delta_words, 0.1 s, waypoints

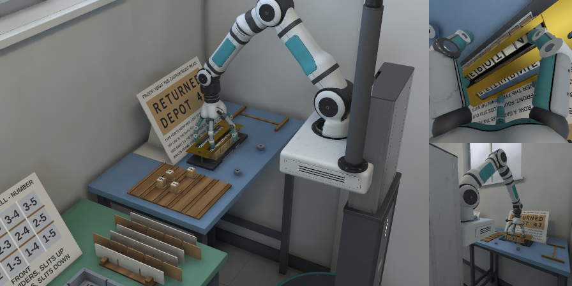R -1 1154 1980, 11 99 -7, -86 13 49, 142, tips 0 -78 147, 74 -24 147, 46 65 147, -46 65 146, -74 -24 146. Base. Camera 1220, 0 51 86, 100 1 0

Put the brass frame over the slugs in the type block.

R up 8 tipaway 1 tipleft 1 close 3t500500500i501500499m499497500r501497500l500500500 B500499500
